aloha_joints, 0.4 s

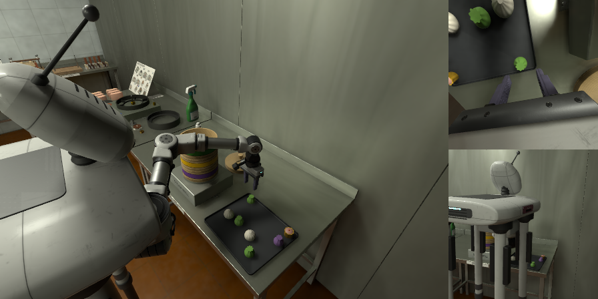R joints -65 101 96 95 79 84 -31, 753 163 119, 0 0 -100, -5 100 0, 53. Torso joints 682. Base. Camera 189 -452 872, 46 69 -56, 83 -56 -1
[-1.129, 1.771, 1.673, 1.651, 1.377, 1.458, -0.549, 0.48, 0.682, 0.000, 0.000, 0.000]

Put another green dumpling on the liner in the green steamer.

[-1.097, 1.702, 1.757, 1.652, 1.452, 1.381, -0.620, 0.48, 0.682, 0.000, 0.000, 0.000]
